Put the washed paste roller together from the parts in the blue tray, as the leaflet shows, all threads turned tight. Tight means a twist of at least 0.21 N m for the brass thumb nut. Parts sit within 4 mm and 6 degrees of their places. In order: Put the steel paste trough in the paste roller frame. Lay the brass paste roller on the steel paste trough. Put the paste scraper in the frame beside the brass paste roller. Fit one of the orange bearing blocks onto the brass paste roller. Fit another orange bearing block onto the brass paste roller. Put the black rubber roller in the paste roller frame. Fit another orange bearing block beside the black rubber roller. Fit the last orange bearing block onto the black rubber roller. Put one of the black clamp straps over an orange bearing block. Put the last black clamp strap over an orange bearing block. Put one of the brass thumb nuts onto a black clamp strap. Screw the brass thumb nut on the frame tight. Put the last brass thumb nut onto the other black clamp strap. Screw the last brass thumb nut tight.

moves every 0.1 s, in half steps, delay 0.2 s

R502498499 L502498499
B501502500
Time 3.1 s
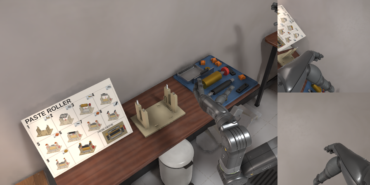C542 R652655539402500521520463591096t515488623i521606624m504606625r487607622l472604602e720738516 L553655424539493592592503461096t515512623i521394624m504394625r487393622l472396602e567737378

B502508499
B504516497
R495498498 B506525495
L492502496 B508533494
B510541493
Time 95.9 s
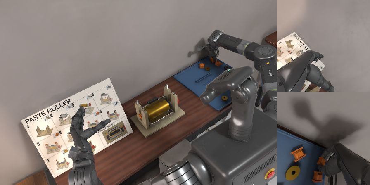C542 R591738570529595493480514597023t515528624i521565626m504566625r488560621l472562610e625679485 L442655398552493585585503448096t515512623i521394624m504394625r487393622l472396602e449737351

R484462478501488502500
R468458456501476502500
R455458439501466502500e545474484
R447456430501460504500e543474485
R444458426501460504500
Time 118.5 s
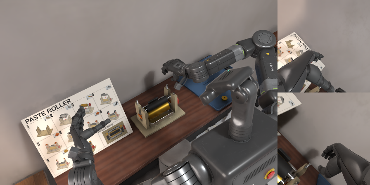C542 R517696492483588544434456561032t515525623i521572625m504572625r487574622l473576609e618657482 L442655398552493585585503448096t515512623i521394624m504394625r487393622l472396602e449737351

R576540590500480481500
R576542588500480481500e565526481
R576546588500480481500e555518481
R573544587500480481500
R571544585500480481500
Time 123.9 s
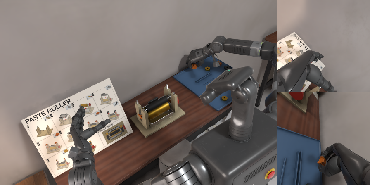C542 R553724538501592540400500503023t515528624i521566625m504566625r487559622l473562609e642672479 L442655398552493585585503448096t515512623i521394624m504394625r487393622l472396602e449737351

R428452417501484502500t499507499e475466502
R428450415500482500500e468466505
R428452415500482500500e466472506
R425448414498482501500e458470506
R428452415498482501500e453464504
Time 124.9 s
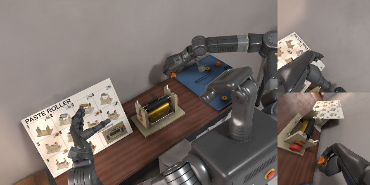C542 R517702498488592539403499474023t514528625i521565625m504566625r487559622l473562609e623656481 L442655398552493585585503448096t515512623i521394624m504394625r487393622l472396602e449737351

R424476412499482503500e430472495
R424484410501482502500e428478494
R424492412501482502500e421484492
R424498410501482502500e420488490
R424506410498482501500e412492486
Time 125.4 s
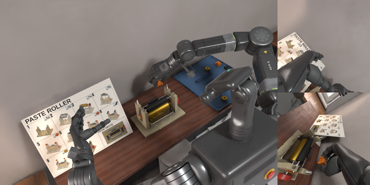C542 R498697476482592536408498460023t514528625i521565625m504566625r487559622l473562609e606650479 L442655398552493585585503448096t515512623i521394624m504394625r487393622l472396602e449737351

R426512412498480501500t501508498e414496484
R434522422499482503500
R444528433501486502500
R466532457501492502500
R487530481
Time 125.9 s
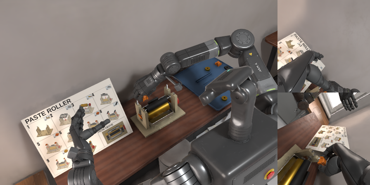C542 R482700458477592533415497448023t514528624i521565625m504566625r487559622l473562609e590649476 L442655398552493585585503448096t515512623i521394624m504394625r487393622l472396602e449737351

R501520496
hold
hold
R502496499
hold
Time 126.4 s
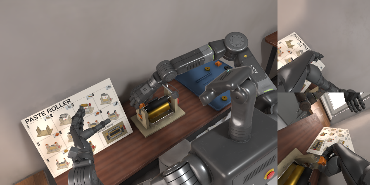C542 R479705454476592532416497446023t514528624i521565625m504566625r487559622l473562609e584651475 L442655398552493585585503448096t515512623i521394624m504394625r487393622l472396602e449737351

R503498501502500499500
R504500501504502499500
R504504501506504498500
R504510499505504496500
R504522499
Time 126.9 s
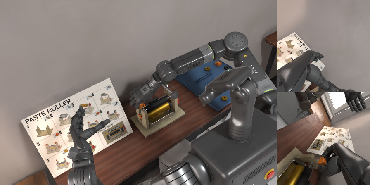C542 R479705454477591534415499447023t514528624i521565625m504566625r487559622l473562609e583650475 L442655398552493585585503448096t515512623i521394624m504394625r487393622l472396602e449737351

R502534499e489504498
R502536499
R504526499
R504514499
hold
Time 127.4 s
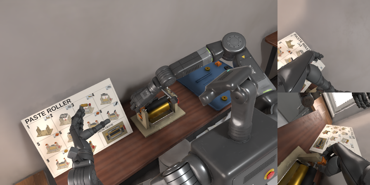C542 R479712454479591536415501448023t514528624i521565625m504566625r487559622l473562609e581651474 L442655398552493585585503448096t515512623i521394624m504394625r487393622l472396602e449737351

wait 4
R504498501
hold
hold
R504498501
hold
Rt502507498m501497499r501498499
Rt502505499i500496499
Rt500502500i500499500m500499500r500499500
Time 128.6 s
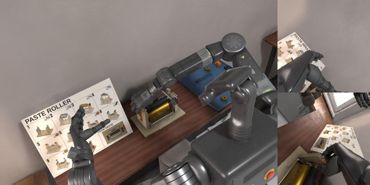C542 R479713454479591536415501447023t515528624i521565625m504566625r487560622l473562609e582652475 L442655398552493585585503448096t515512623i521394624m504394625r487393622l472396602e449737351

Rt499500500i500501500m499501500r499501500l500501500
Rt499499500i500501500m499502500r499502500l500502500
Rt500498500i500502500m500502500r500502500l500503500
Rt500497500i500502500m500502500r500503500l500503500
Rt500496500i500504500m500504500r500504500l500504500
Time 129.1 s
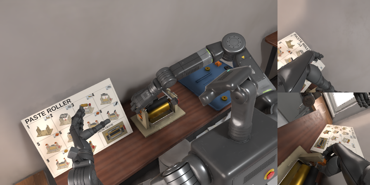C542 R479713454479591536415501448027t514527625i521568626m503568626r487562622l473564609e582652475 L442655398552493585585503448096t515512623i521394624m504394625r487393622l472396602e449737351

Rt500496500i500503500m500502500
R504498499t500495500
hold
R504496501t500495500
R504486501
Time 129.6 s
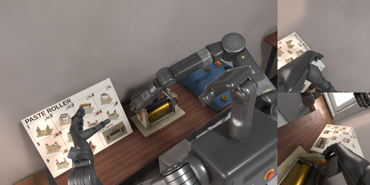C542 R479713454479591536415501448032t514524624i521571626m504571626r487566622l473568609e582652475 L442655398552493585585503448096t515512623i521394624m504394625r487393622l472396602e449737351

R504470501
R505444502r500503500l500503500
R512426509500504500500t501499500i500502500m500503500r501508500l500508500
R535426528500512500500t501500500e540464494
R560442549500522500500l499505500
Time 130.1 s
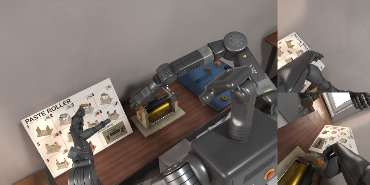C542 R480705455479591536414501448037t514520624i521572626m504571626r487569622l473571609e584649474 L442655398552493585585503448096t515512623i521394624m504394625r487393622l472396602e449737351

R579468567501530502500
R588488575500532500500
R589496579500534500500e584488504
R589498579500534500500e580490499
R589498579500534500500e582492497
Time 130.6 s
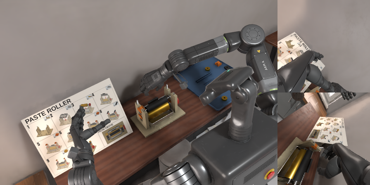C542 R498697471487591540405500469039t515520624i521573626m503574626r488574622l472576609e602644476 L442655398552493585585503448096t515512623i521394624m504394625r487393622l472396602e449737351

R589498577500532500500
R589498579500534500500
R589500579500534500500
R589502579499534498500e568510493
R589502579500532500500e564510490
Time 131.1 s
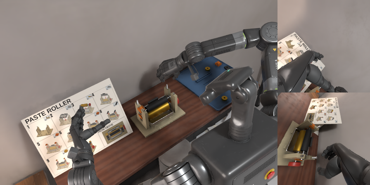C542 R519698490498591541400500497039t515520624i521573626m503574626r488574622l472576609e622645475 L442655398552493585585503448096t515512623i521394624m504394625r487393622l472396602e449737351

R590508581500534500500e562516491
R589514579500534500500e557522493
R589522579501534497500e550522493
R588526579502532499500e549526493
R587532577500532500500e545530495
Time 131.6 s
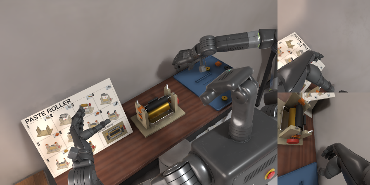C542 R540700509510591540403500524039t515520624i521573626m503574626r488574622l472576609e636649473 L442655398552493585585503448096t515512623i521394624m504394625r487393622l472396602e449737351

R584536576500532500500
R584540574500532500500e537546502
R584542574500532500500
R584542576500532500500
R584542574500530500500
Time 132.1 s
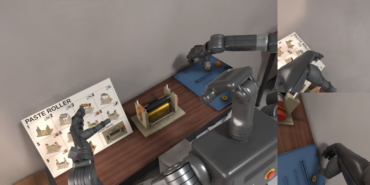C542 R561710528520591535413500549039t515520624i521573626m503574626r488574622l472576609e646659473 L442655398552493585585503448096t515512623i521394624m504394625r487393622l472396602e449737351

R584542574502530499500
R584542574502532499500e516540503
R582542575500532500500e508536506
R581542573500530500500e502526506
R577538568500528500500e498514505
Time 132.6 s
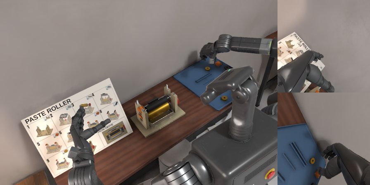C542 R581720546528592529429500570039t515520624i521573626m503574626r488574622l472576609e650667473 L442655398552494585585503448096t515512623i521394624m504394625r487393622l472396602e449737351

R568534559502526499500
R550522544502520499500
R532516529502512499500
R515506514
hold
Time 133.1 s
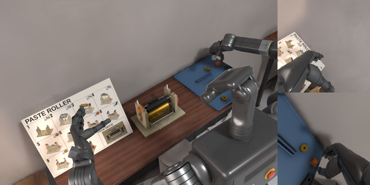C542 R595728559533591523443500582039t515520624i521573626m503574626r488574622l472576609e649670475 L442655398552494585585503448096t515512623i521394624m504394625r487393622l472396602e449737351

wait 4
R499496498
R497496497
hold
hold
hold
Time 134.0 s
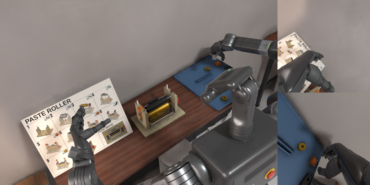C542 R596728560533591523444500583039t515520624i521573626m503574626r488574622l472576609e649671475 L442655398552493585585503448096t515512623i521394624m504394625r487393622l472396602e449737351

R501510497
R501522496
R501540496498500501500
R499546498
R500542500
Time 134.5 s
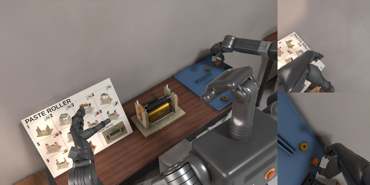C542 R596731560533591523444500583039t515520624i521573626m503574626r488574622l472576609e649671475 L442655398552493585585503448096t515512623i521394624m504394625r487393622l472396602e449737351

R500528500e499516503
R501512497e501512502
R501502497e504508499
hold
Rt500503501i500496500m501497500r500497500l500498500
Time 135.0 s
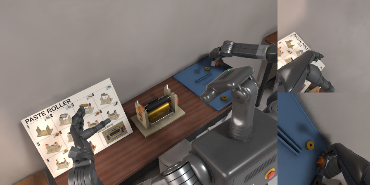C542 R596739560533592522443500582039t515520624i521573626m503574626r488574622l472576609e648675476 L442655398552494585585503448096t515512623i521394624m504394625r487393622l472396602e449737351

Rt500505501i500494500m501494500r500495500l500496500
Rt500505500i500494500r500495500l500496500
Rt500507500i500494500m500494500r500495500l500495500
Rt500506500i500494500m500494500r500495500l500495500
Rt500505500i500493500m500494500r500495500l500495500
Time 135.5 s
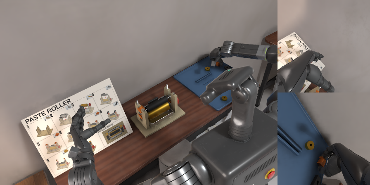C542 R596739560533592522443500582028t515525625i521567626m504568626r488569622l472572609e649675476 L442655398552494585585503448096t515512623i521394624m504394625r487393622l472396602e449737351

Rt500503499i500497499m500499499r500493500l500493500
Rt501508497i500496498r500494500l500493500
Rt501510497i500496498m500499499
Ri500495499l500497500
Rm500497499r500499500
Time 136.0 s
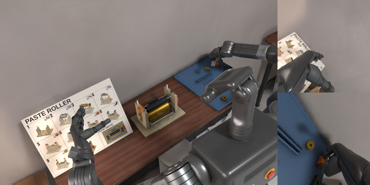C542 R596739560533592522443500582023t515528624i521565626m504566625r488559622l472562609e649675476 L442655398552494585585503448096t515512623i521394624m504394625r487393622l472396602e449737351

hold
hold
R499486498
R495472493500498500500
R476458475500488500500
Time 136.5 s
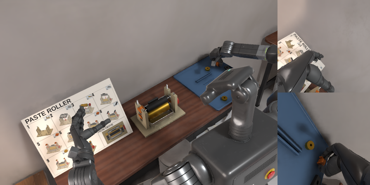C542 R596739560533592522443500583023t515528624i521565626m504566625r488558622l472560609e649675476 L442655398552494585585503448096t515512623i521394624m504394625r487393622l472396602e449737351

R455452450500474500500
R437448431500464500500
R430448421500460500500
R424448419500458500500e514482486
R424448417500456500500e506478492
